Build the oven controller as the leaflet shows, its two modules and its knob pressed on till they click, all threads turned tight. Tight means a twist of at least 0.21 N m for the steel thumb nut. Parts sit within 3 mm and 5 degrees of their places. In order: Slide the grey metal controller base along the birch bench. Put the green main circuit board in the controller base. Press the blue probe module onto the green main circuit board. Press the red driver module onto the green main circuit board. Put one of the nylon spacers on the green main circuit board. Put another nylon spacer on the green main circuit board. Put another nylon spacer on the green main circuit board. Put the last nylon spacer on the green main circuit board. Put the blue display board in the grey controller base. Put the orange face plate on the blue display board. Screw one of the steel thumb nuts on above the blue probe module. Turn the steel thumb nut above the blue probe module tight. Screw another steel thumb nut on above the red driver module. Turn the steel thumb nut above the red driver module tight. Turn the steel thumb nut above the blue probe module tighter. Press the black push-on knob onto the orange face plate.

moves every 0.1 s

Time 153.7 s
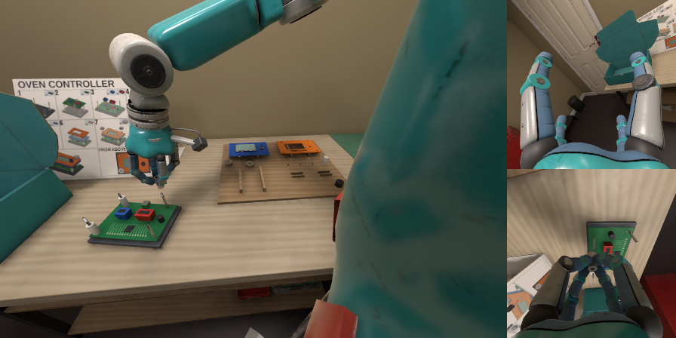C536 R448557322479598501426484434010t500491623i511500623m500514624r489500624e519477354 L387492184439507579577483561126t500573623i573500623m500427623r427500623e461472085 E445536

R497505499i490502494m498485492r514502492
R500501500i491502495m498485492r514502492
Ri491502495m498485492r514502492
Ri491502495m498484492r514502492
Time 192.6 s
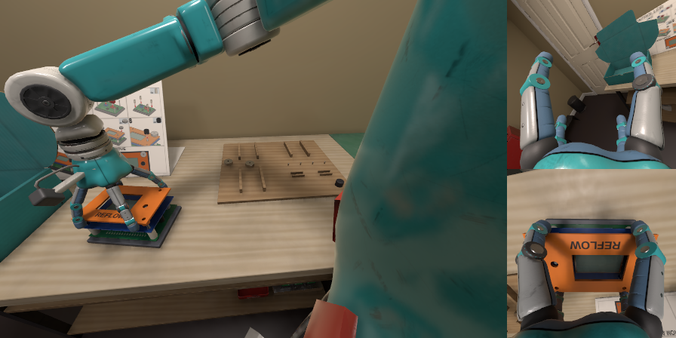C536 R433567312500600499434501575126t500426621i573500622m500578619r423500620e497488337 L387492184439507579577483561126t500573623i573500623m500427623r427500623e461472085 E445536

Ri482502505r514502505
Ri482502505r514502505
R500499500i482502505r514502505
R500503500i482502505r514502505
R501506500i482502505r514502505
R501507500i482502505r514502505
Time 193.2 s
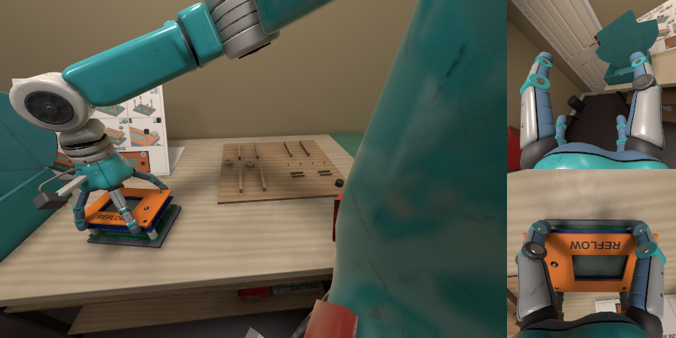C536 R433569312500600499434501575126t500426621i573500622m500578619r423500620e497489337 L387492184439507579577483561126t500573623i573500623m500427623r427500623e461472085 E445536

R500505500i482502505r514502505
R500502499i482502505r514502505
Ri482502505r514502505
Ri482503505r514502505
R501499500i483503505r514502505
Ri483503505r514503505
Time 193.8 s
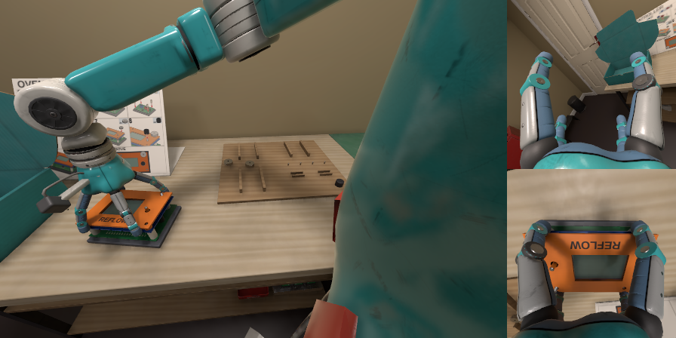C536 R433570312500600499434501575126t500426621i573500622m500578619r423500620e496490336 L387492184439507579577483561126t500573623i573500623m500427623r427500623e461472085 E445536

Ri483503505r514503505
Rt500504502i491501503m500492504r507501503
R500499500t500501500i500500501m500500501r500500501
R500500500t500499499i501500500m500501499r498500499
Rt500498498i502500499m500502498r498500498
R500496499t500496498i502500499m500503498r497500498
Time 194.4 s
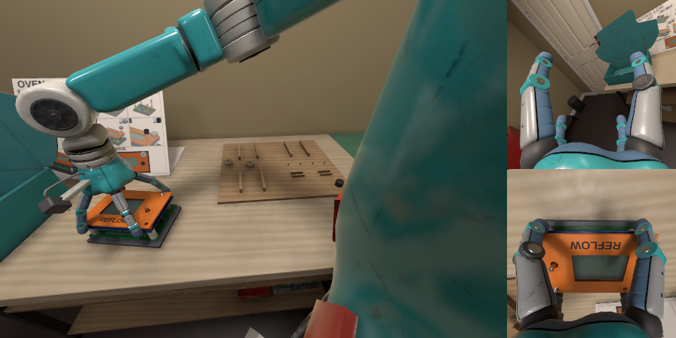C536 R433570312500600499434501575126t500424620i577500621m500581618r420500619e496491336 L387492184439507579577483561126t500573623i573500623m500427623r427500623e461472085 E445536

R501490499t500491494i510500493m500508494r492500494
R501484500t500490494i513500491m500510493r490500493
R500480500t500494496i509500494m500505496r494500496
R500483500i503500497m500500501r499500500
